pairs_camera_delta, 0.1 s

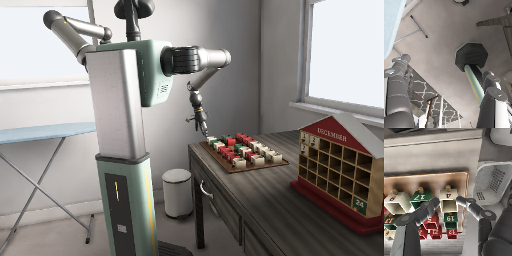R 81 36 1686, 26 93 26, -24 -20 95, 29, tips 0 -24 145, 23 103 129, 0 22 146, -23 103 129. L -513 -277 1664, 5 97 24, 91 5 -41, 126, tips 0 76 145, 23 -74 147, 0 -74 147, -23 -74 147. Base. Camera 1303, -5 -97 -24

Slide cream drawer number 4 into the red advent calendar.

R: position x=+4 y=+8 z=+2 rotation rx=+0.2 ry=-0.1 rz=-0.1 grip=-1 thumb thumb_x=+0 thumb_y=+1 thumb_z=+0 index index_x=+0 index_y=+0 index_z=+0 middle middle_x=+0 middle_y=+0 middle_z=+0 ring ring_x=+0 ring_y=+0 ring_z=+0 | L: position x=+0 y=+1 z=+0 rotation rx=+0.1 ry=+0.0 rz=+0.0 | base forward=+0 left=+0 turn_left=+0.0
